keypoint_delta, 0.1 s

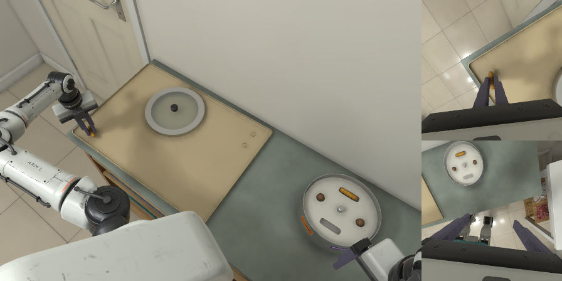R 261 653 63, 0 100 0, 46 0 -89, 128. L -469 970 655, 0 100 0, 85 0 52, 13. Base. Camera 1808, -2 85 53, 100 3 0

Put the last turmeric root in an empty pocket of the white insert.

R500500500 L536490483491500491511500508 B500500500
